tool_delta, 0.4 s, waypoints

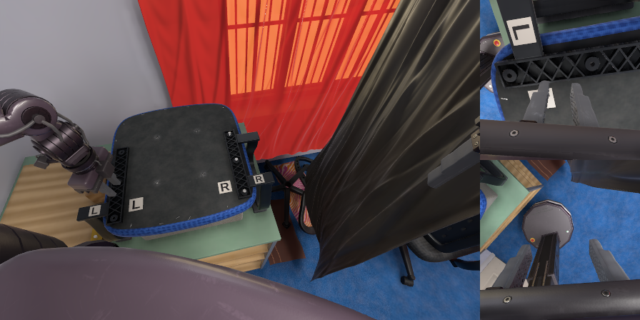R 288 237 121, 0 100 1, 89 0 -45, 69. L -362 551 289, 6 100 0, 2 0 100, 26. Base. Head 17 55. Camera 845, 0 82 57, 100 0 0

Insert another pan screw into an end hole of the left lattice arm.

R500500500 L637448508499501483500 B500500500
